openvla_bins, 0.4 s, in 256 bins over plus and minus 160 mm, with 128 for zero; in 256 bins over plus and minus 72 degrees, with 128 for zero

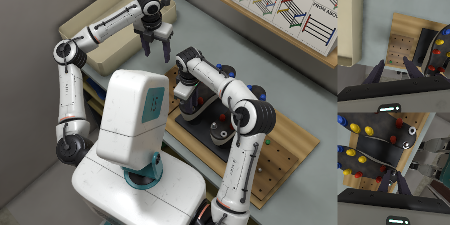R 79 -22 1366, 8 51 85, -52 75 -40, 24. L -42 -210 1445, 8 51 85, 90 33 -28, 70. Base. Camera 1344, -8 -51 -85

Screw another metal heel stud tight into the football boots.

128 128 128 124 101 84 49 128 128 128 128 128 128 139 128 128 128
